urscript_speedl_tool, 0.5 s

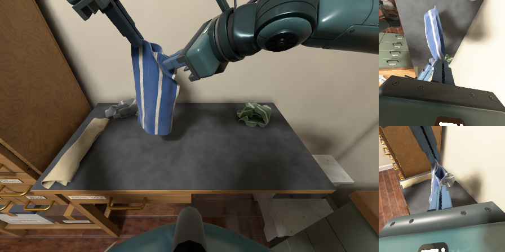R -39 118 333, -73 45 52, 43 -30 85, 3. L -109 77 351, 40 88 27, 1 -30 95, 3. Base. Head 0 42. Camera 1290, 0 67 74, 100 0 0

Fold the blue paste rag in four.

speedl(in_tool([0.034, -0.048, 0.044, 0.33, -0.23, -0.06]), a=5) # right
rq_move(244) # right
speedl(in_tool([0.081, -0.039, -0.017, 0.16, 0.02, -0.07]), a=5) # left
rq_move(246) # left
set_base([0.000, 0.000, 0.000])
set_head([0.00, 0.00])
